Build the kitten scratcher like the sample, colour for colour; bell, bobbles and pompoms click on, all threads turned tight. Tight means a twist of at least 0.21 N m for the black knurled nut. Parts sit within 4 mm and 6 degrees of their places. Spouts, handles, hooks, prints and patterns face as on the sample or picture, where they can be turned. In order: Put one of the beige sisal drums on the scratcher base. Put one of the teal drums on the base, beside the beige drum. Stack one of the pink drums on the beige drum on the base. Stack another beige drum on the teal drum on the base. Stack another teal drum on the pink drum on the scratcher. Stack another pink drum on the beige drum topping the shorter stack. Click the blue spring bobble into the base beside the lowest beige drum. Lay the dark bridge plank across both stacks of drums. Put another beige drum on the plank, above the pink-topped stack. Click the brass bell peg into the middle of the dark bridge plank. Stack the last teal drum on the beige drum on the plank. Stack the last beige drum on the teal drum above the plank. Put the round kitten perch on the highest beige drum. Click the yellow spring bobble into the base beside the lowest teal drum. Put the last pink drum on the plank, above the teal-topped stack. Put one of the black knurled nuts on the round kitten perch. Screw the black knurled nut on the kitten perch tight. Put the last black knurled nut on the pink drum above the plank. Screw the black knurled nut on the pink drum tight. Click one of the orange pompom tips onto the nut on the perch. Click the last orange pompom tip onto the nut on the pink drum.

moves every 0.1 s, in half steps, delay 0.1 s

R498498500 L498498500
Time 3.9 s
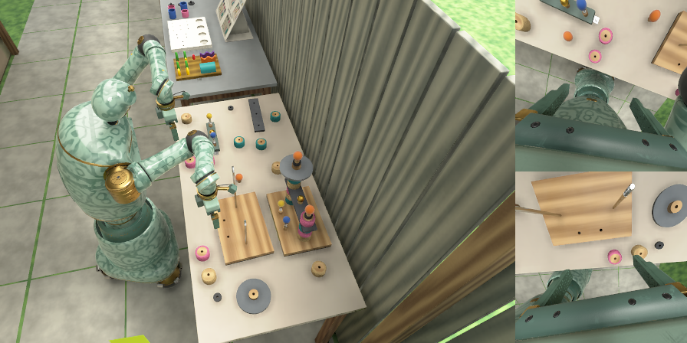C552 R457770414499600500536501407110e439742479 L410753505499600500536500407110e385697573

R498492500 L498492498
R496476498e494480496 L496476498e490476497
R496458498500500498500e486464493 L494460498500500498500e480456493
R496448498e482456493 L494448498e474444491
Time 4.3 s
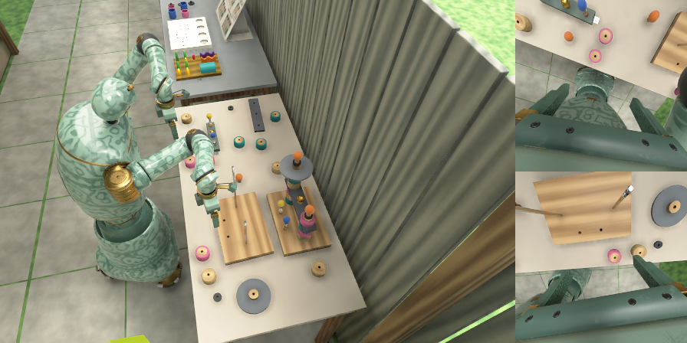C552 R457766414499600500536501407110e438740479 L410749505499600500536500407110e384696573

R498452500e484458493 L498452500e477446489
R502460502e486464493 L504460502e481452491
R502476500e488478495 L504476502e492466494
R502492500500500502500e496494496 L502492500500500502500
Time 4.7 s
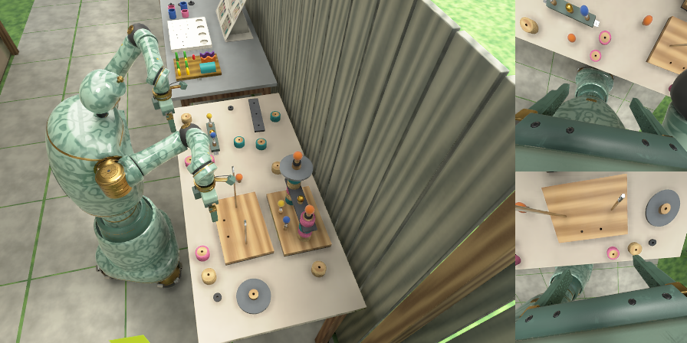C552 R456757414500600500536500407110e435731477 L410740505500600500536500407110e379684571

hold
hold
hold
hold
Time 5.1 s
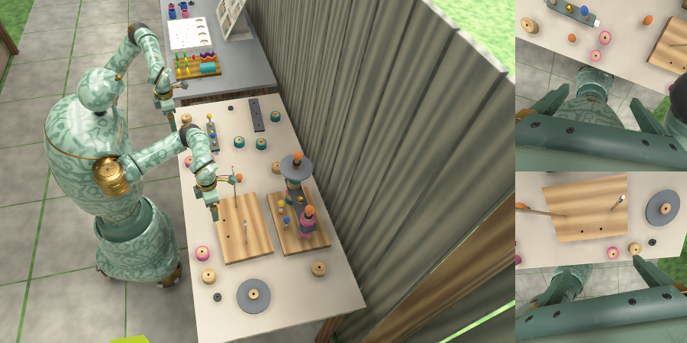C552 R457757414499600500536501407110e434731477 L410740505499600500536500407110e379683570

B500501497
B503507487
B507516472
B510525456
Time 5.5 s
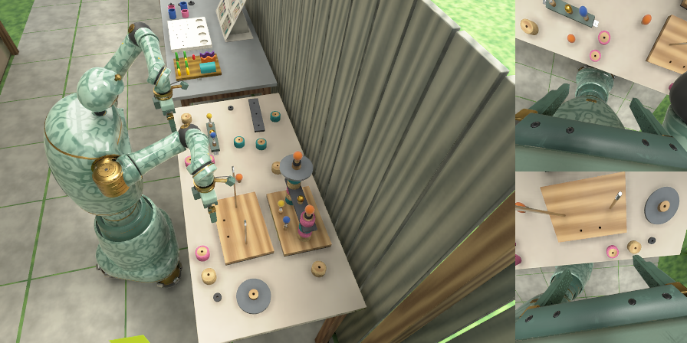C552 R455757413499600501534501406110e434731476 L411740505499600500534500406110e380683571

B514531443
B517536433
L500498500 B518538429
B517538431
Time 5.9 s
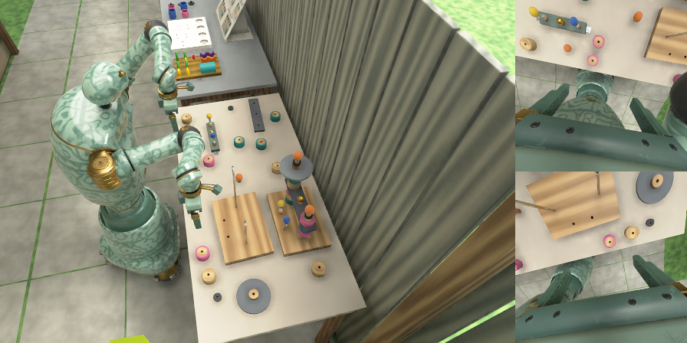C552 R444757407499600501517501402110e434731473 L416740505499600500517500401110e396683575

B515535436
B513529446
B510522459
B506513476
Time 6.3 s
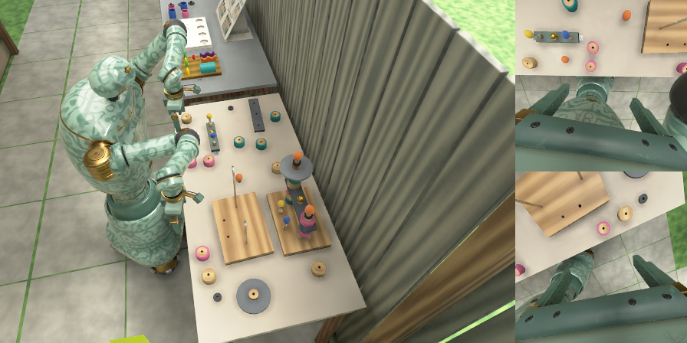C552 R431757403499600501500501400110e433730469 L421740505499600500500500400110e414683577

hold
hold
hold
hold
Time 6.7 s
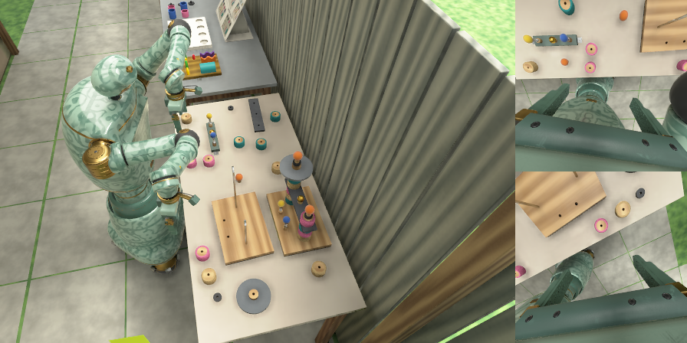C552 R429757402499600501497501400110e433730468 L421740504499600500497500400110e419683576

hold
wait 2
R498500500
R492502496500498508500
R479504489499494526500e502502494
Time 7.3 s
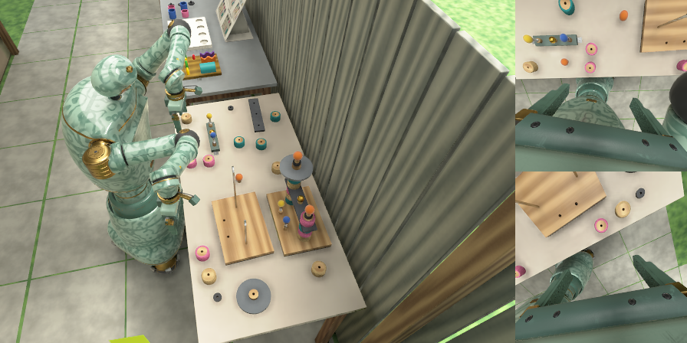C552 R429757402499600501497501400110e433731468 L421740504499600500497500400110e418683576

R465504476498488546500e503504490
R454498462493482564500e503506486
R451486443488476579500e505510480
R462468422483466589500e505512478
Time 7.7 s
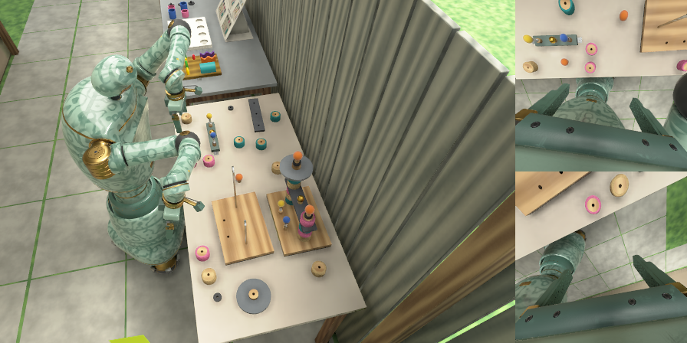C552 R423757397470595498506499400110e433731466 L421740504499600500497500400110e418683576

R489448400477454595500e505514476
R530434384471442594500e505516476
R578430378469430588500e505518476
R624438383468422578500e503518478
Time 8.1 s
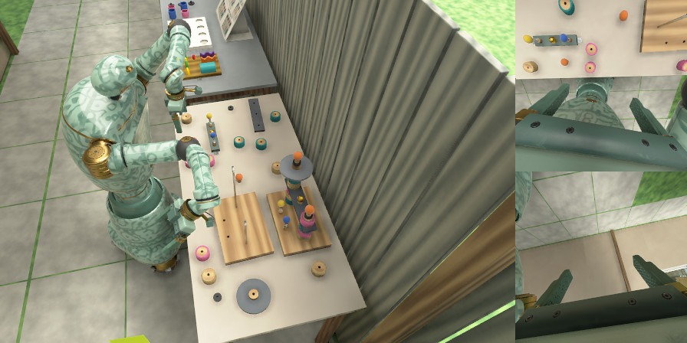C552 R421748377424555467539498408110e434733461 L421740504499600500497500400110e418683576

R661452399469416566500e503516480
R682468424475416553500e501516482
R680484454480422541500e501514486
R659496477486434531500e499510490
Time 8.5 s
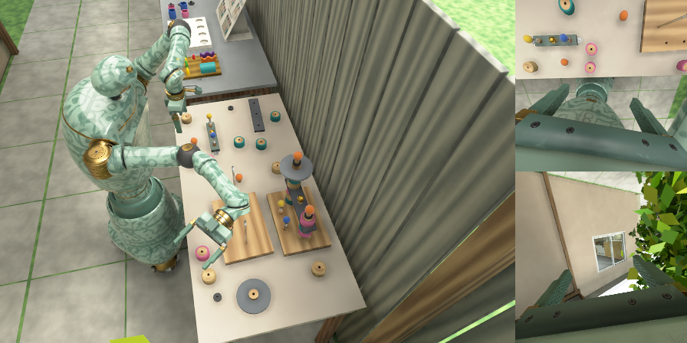C552 R452738357442509419581510443110e435736455 L421740504499600500497500400110e418683576

R622504493489448521500e502508494
R582504500495466512500
R540502502498482504500
hold
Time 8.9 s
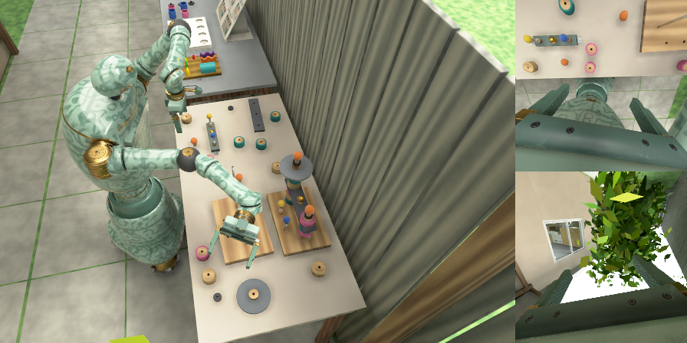C552 R479738355475495403594521474110e435738453 L422740504499600500497500400110e418683576

hold
hold
hold
hold
R496496502
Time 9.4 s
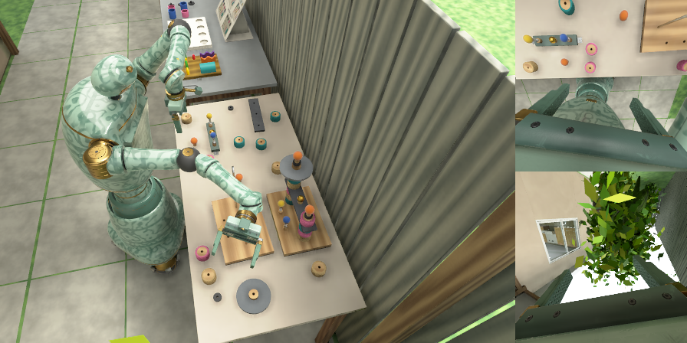C552 R480738355478494403595521477110e435738453 L422740504499600500497500400110e419683576

hold
hold
hold
R493504478496498508468
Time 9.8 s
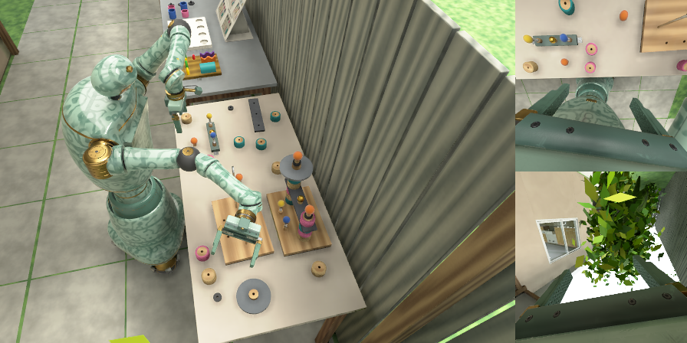C552 R480738355478494403595521477110e435738454 L421740504499600500497500400110e419683576

R486508455495494518500
R485514439494488528500
R488514435492484532500
R491514438490484533500
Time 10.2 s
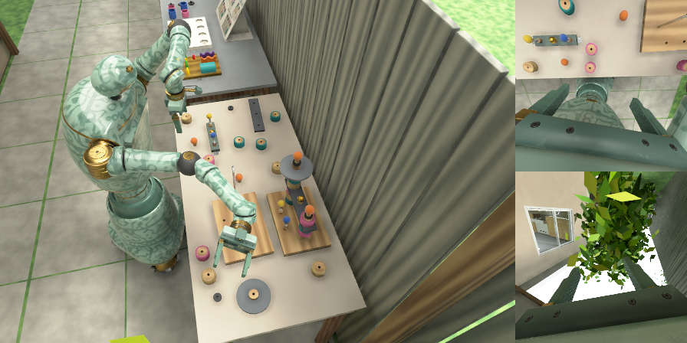C552 R478740345485488402592534481078e435741451 L421740504499600500497500400110e419683576

R491514442492482534500
R493512446492482534500
R494510454492482534500
R496508460492482534500
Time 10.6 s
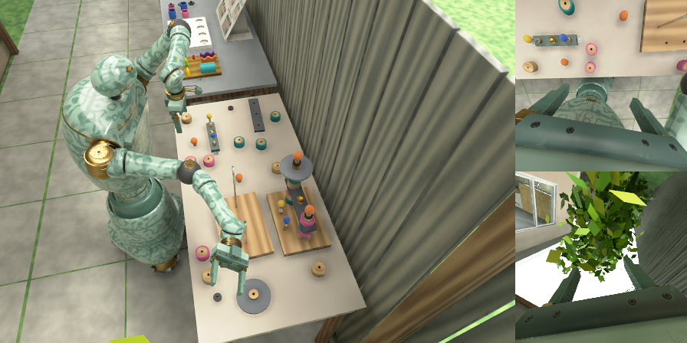C552 R477743333501479402583555489078e434749447 L421740504499600500497500400110e418683576

R498508466492480534500
R499506472492480534500
R499508478492482532500
R503508484492482532500
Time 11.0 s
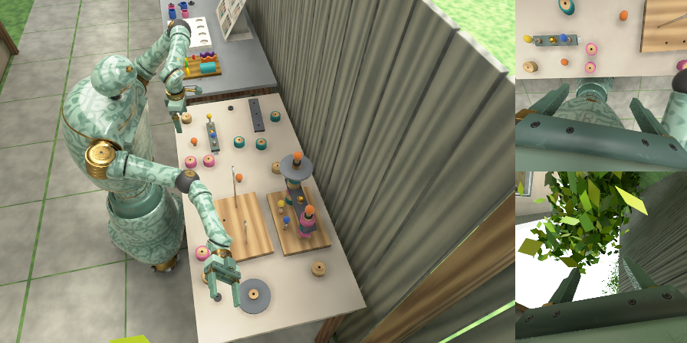C552 R476745326520476405568573496078e432759444 L421740504499600500497500400110e418683576

R505508488492480534500
R506508494492480534500
R506508500492480534500
R508510506492480532500e448570459
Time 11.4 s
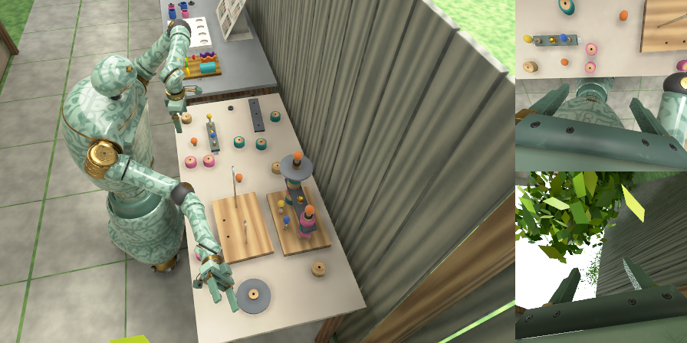C552 R477747324538478410548588499078e426772438 L421740504499600500497500400110e418683576

R511512509494480534500e443566453
R511514513494482534500e441556453
R509516518492482534500e443546453
R509518522492482534500e444540455
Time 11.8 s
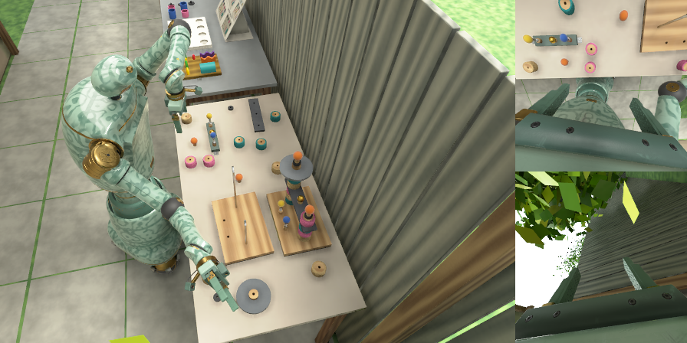C552 R479750326554485417525597499078e415785429 L422740504499600500497500400110e418683576

R509522524492480534500e446532457
R507524526492480534500e450524463
R505524528492482534500e454520464
R506526530492484534500
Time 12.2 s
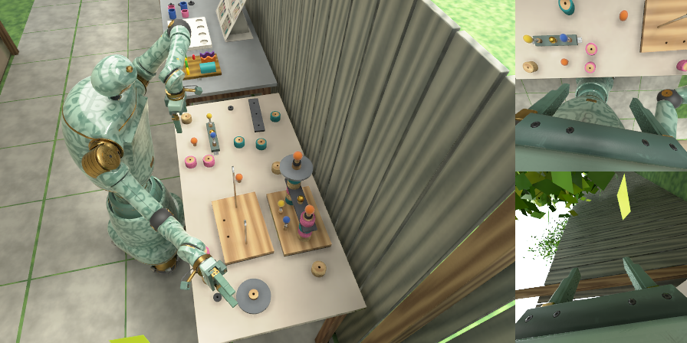C552 R481755331567496426500600495078e404792421 L421740504499600500497500400110e418683576

R504528532494482534500
R502530534494482534500
R498532536492484534500
R498534536492484534500
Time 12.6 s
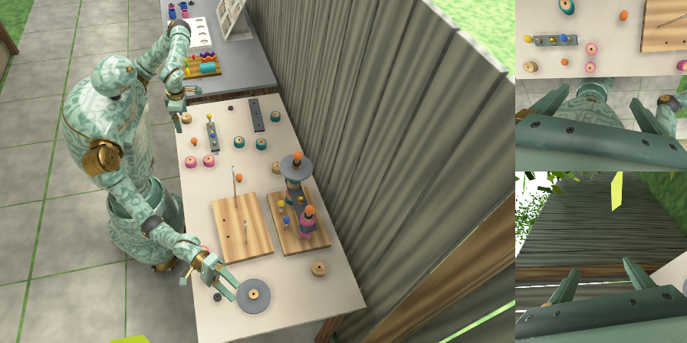C552 R481761338575510435477596488078e396795415 L421740504499600500497500400110e418683576

R496536538492484534500
R492536536492484534500
R490538537492484534500
R486542537492484536500
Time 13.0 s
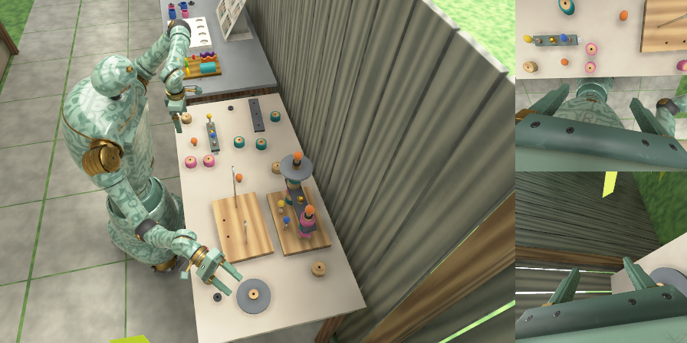C552 R480768346578525442455587478078e390797412 L421740504499600500497500400110e418683576

R482546537492484536500
R480546537492486536500e473504487
R478544535492486534500
R474542535492486536500
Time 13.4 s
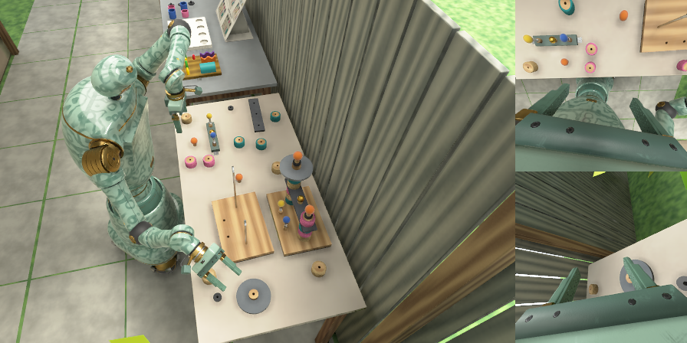C552 R477778353575542448437571467078e385798410 L421740504499600500497500400110e418683576

R472540536492486536500
R472540534492486534500
R470540534490486535500
R466538532490486535500
